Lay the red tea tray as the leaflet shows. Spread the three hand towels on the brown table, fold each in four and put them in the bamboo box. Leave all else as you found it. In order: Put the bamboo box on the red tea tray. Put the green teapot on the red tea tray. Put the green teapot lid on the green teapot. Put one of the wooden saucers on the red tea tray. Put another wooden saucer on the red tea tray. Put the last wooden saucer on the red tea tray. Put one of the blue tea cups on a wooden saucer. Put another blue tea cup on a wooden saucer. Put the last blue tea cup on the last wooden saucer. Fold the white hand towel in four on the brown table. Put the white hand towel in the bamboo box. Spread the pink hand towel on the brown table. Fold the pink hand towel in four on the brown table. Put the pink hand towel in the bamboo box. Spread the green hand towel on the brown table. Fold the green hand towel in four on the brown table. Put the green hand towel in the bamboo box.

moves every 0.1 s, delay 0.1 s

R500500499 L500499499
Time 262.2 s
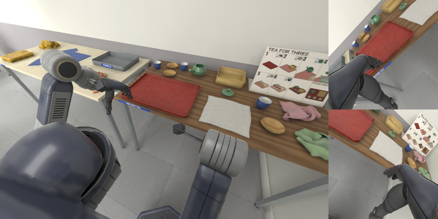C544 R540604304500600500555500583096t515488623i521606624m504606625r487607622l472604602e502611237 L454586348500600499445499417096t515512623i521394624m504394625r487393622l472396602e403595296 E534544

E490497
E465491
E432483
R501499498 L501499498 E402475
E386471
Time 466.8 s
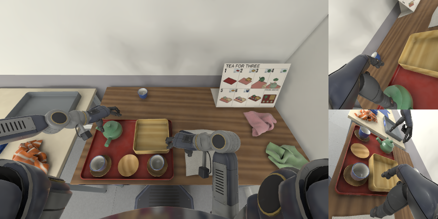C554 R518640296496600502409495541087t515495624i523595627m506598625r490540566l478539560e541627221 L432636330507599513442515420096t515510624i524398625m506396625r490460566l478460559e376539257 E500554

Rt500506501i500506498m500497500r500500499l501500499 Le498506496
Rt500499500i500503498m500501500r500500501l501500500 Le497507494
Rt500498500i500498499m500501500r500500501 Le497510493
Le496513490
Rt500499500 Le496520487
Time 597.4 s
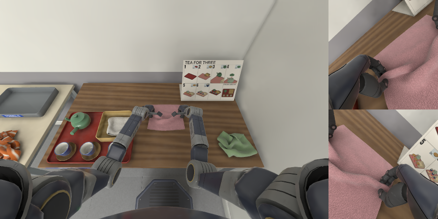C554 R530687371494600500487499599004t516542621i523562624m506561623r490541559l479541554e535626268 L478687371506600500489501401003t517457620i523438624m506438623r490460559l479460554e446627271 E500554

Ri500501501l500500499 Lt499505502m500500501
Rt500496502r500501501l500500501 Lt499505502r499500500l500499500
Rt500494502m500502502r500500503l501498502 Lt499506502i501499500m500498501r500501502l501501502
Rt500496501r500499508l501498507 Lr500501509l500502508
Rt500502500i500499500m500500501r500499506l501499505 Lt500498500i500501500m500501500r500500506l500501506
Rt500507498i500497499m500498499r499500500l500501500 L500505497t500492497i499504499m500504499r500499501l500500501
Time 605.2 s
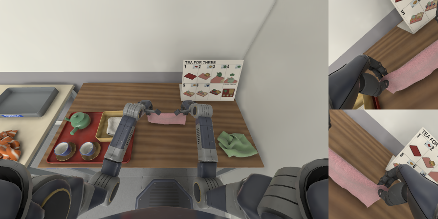C554 R531660359494600506487493599000t516542622i524558625m505557624r490543556l478542551e540630255 L477659358507600506489507401001t516459623i524442625m506442625r490457556l478458551e446631258 E500554

R500508484502500500500 L500507484502500500500
R500508485502500500500 L500507485502500499500
R500508485503500500500 L500508485503500499500
R500508485503500500500 L500509485503500500500
R500509485503500501500 L500509485503500500500
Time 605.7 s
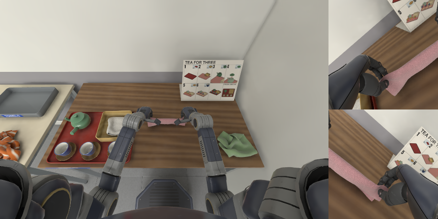C554 R531664351493599512487488598000t516542622i524558625m505557624r490543556l478542551e550632244 L478664351508599511489512401001t516459623i524442625m506442625r490457556l478458551e447632246 E500554

R501509486503500501500 L500509485503500500500
R500509485 L499509486
R500510485502500500500 L500509486502500500500
R500510486503500500500 L500509486503500499500
R500509486504500501500 L500509485504500499500
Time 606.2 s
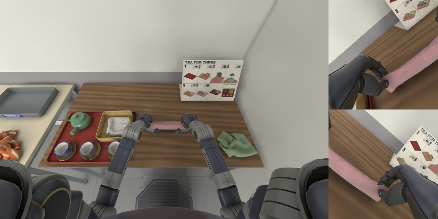C554 R531669344492598516488483598000t516542622i524558625m505557624r490543556l478542551e561631235 L478669343508598516489516402001t516459623i524442625m506442625r490457556l478458551e447631235 E500554

R500509485504500501500 L499509485504500500500
R501510485503500500500 L500510486503500500500
R501510486503500500500 L500510486503500500500
R500509486504500500500 L500509486503500499500
R500509486504500501500 L500509485504500499500
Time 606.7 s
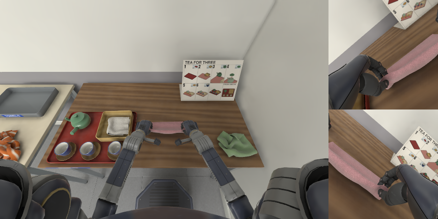C554 R532675336492597523488476596000t516543622i524558625m505558624r490543556l478542551e570628228 L478675336509597523489523403001t516459623i524442625m506442625r490457556l478458551e448629225 E500554

R500509485503500501500 L500509485504500500500
R500509485503500500500 L500509485503500500500
R500509485503500500500 L500508485503500500500
R500509485503500500500 L499508485503499499500
R501508485503500501500 L500508485503500499500
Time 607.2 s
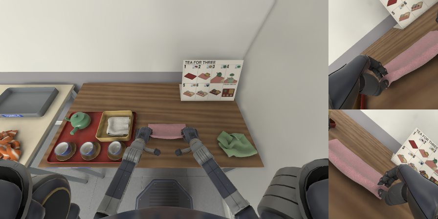C554 R532679330491595529488470595000t516543622i524558625m505558624r490543556l478542551e573625221 L478679329509596528489529405001t516458623i524442625m506442625r490457556l478458551e449626215 E500554

R500507487503500501500 L500507487503500500500
R500506489 L500506489503500500500
R500504492501500500500 L499504492
R499502494501499500500 L499502495501500500500
R499501497 L500501497
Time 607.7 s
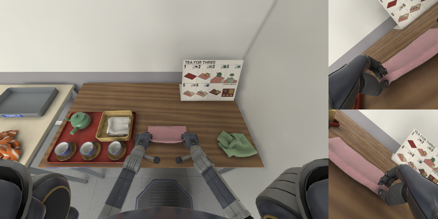C554 R532683324490594533488466593000t516543622i524558625m505558624r490543556l478542551e571623214 L478683323510594533490534406001t516458623i524442625m506442625r490457556l478458551e451623209 E500554

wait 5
L499500500
R500499500
L499500500
hold
hold
Rt502519491i497489496m500490495 Lt502479491i498511496m500511495
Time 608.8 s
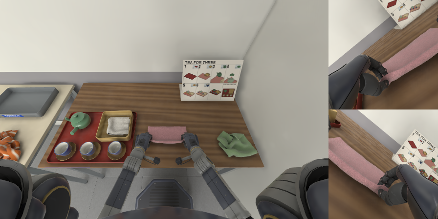C554 R532683323490594533487466593000t516543622i524558625m505558624r490543556l478542551e571622214 L478683323510594533490534407001t516458623i524442625m506442625r490457556l478458551e451623209 E500554

Rt501516493i498491497m501492496 L500499499t501484493i498508497m500509496
Rt501514495i498492498m501493497 Lt501486494m500508496
Rt501509497i499494498m500495498r500499502l500499501 Lt500491496i498505498m500506497r500501502l500500501
R500499498t500499500i499498499m500499500r500499503l501497503 L500499499t499500500i499502500m500502499r500501503l501503503
Rt499492502i500501500m500502501r500498508l501497508 Lt499506501i500499500m500499500r500502508l501502505
Rt499491501r500499505 Lt499507501i500499500m500498500r500501505l500501504
Rt499492501m500502500l500500505 Lt499507501l500500503
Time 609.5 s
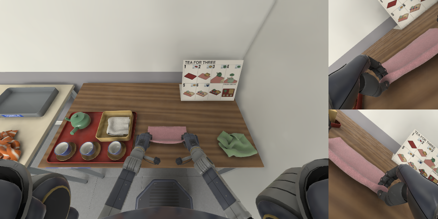C554 R532683323490594533487466593006t516538624i523560625m506559625r490541562l479539556e571622213 L478683323510594533490534407007t515463624i523441625m506441625r490459561l479461555e452622209 E500554

Rt500493500i500503500m500504500r500500502 Lt500507500i500496500m500496500r500500502
Rt500497500 Lt500504500i500497500l500500502
Rr500500502 L500499499t500501500r500500502
R500499499r500500502 Lr500500502l500500502
Rt500497500i500503500m500503500 Lt500502500i500497500m500497500
L499500499
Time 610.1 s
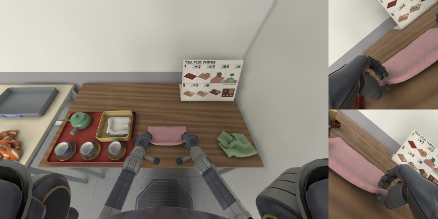C554 R532683323490594533487466593017t515531624i524563625m506563625r490541565l478539559e571622213 L478683323510594533490534407017t515470624i523437625m506437625r490459565l478461559e452622208 E500554

L499500498
hold
Rt500497500i500503500m500503500 L500499499t500503500i500497500m500497500
R500499499
hold
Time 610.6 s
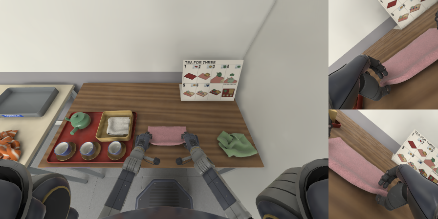C554 R532683323490594533487466593023t515528624i524566625m506566625r490541566l478539559e571622213 L477683322510594533490534407022t515472624i523434625m507434625r490459566l478461559e451622208 E500554

hold
Rt500497500i500503500m500503500 Lt500504500i500497500m500497500
L500499499
R500499498
hold
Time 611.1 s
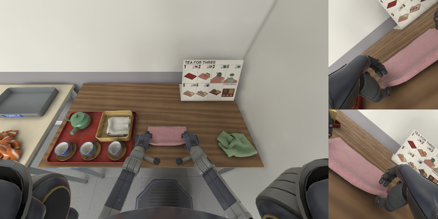C554 R532683323490594533487466593033t515523624i524571625m506571625r490541566l478539559e571622213 L478682322510594533490534407033t515477624i523429625m507429625r490459566l478461559e452622208 E500554

Rt500496500i500503500m500503500 Lt500503500i500497500m500497500
hold
hold
Ri500501500 L500499499i500499500
hold
hold
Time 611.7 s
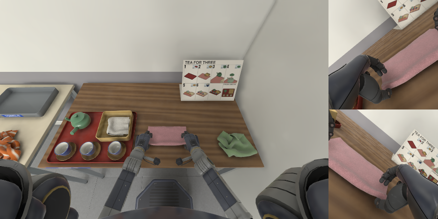C554 R532683322490594533487466593040t514519624i524574625m506574626r490541566l478539559e571622213 L478682322510594533490534407039t514480624i523426625m507426625r490459566l478461559e452622208 E500554

hold
R499496498e502498499 L499496497t501501500i500499500m500499500
R499492496e504497497 L499492496t501502500i500498500
R499489494e506496495 L500488494m500499500
R500486493e507495494 L500484492t500502500i500498500m500498500
R501483493e508494494 L501482492
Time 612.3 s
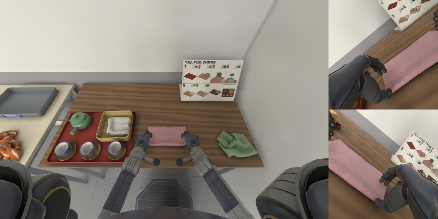C554 R532680321490594533487466593040t514519624i524574625m506574626r490541566l478539559e573621212 L478679320510594533490534407042t515482624i524424625m507425625r490459566l478461559e451621206 E500554

R503483493e510493494 L501483494500501500500t500502500i500498500m500498500
R506484495499501500500e512494496 L503486498499506501500
R510486497e514494499 L504490501498511503500t500502500i500498500m500498500
R513489499498501499500 L506493504498513503500
R516490500497502499500 L507494505498513503500t500502500i500498500m500498500
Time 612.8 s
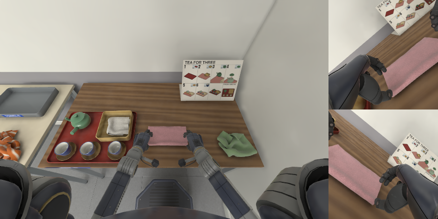C554 R534671319490594532488466593040t514519624i524574625m506574626r490541566l478539559e579617210 L479671319511595531481532407046t515484624i524422625m507422625r490459566l478461559e444620205 E500554

R518491501496502499500 L507494505498514503500i500499500
R520492501496501499500 L507495505498514503500t500502500i500498500m500498500
R519491502497501499500 L507495506499513503500i500499500
R519491502497501499500 L507495506499513503500t500502500i500498500
R519491502497501499500 L507495505498513503500i500499500
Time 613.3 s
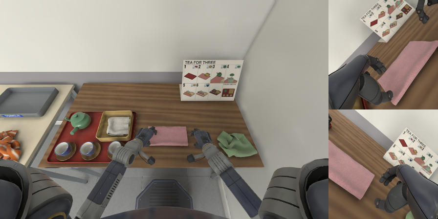C554 R544667319492596526490473596040t514519624i524574625m506574626r490541566l478539559e587614211 L483668321512596525456528414051t515486624i524420625m507420625r490459566l478461559e433624215 E500554

R519492501497502499500 L507495505498513503500t500502500i500498500m500498500
R519491501497502499500 L507495505498513503500
R519491501497501499500 L507495505498513503500t500502500i500498500
R519491501497501499500e518489507 L507495505498513504500
R519491501497502499500 L507495505498514504500t500502500i500498500m500498500
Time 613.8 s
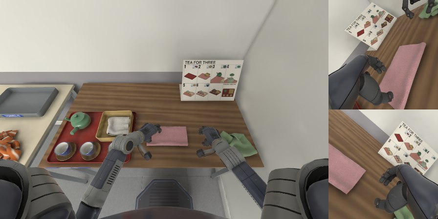C554 R555662320494598521492479597040t514519624i524574625m506574626r490541566l478539559e595610214 L487666324512598518435522427056t515489624i524418625m507418625r490459566l478461559e435628225 E500554

R519492501496502499500 L508494505498514503500i500499500
R519492501496501499500 L507494505498513502500t500502500i500498500
R519491501497501499500 L507495504498513503500i500499500
R519491501497501499500 L507495505498513503500t500502500i500498500m500498500
R518491501497502499500 L507495505498513503500i500499500
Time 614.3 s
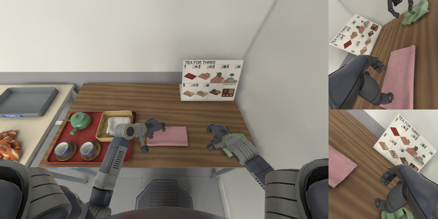C554 R566658320496599514494486599040t514519624i524574625m506574626r490541566l478539559e604604217 L491663327510599512417515446060t515491624i524415625m507416625r490459566l478461559e444631236 E500554

R518491501497502499500 L506495505498513503500t500502500i500498500m500498500
R519491501497501499500e511489504 L507495504498513503500
R519491501497501499500e506494502 L507495504498513503500t500502500i500498500m500498500
R518491501497501499500e501499500 L507495505498513503500
R518491501497501499500e498501500 L507494505498513503500t500502500i500498500m499498500
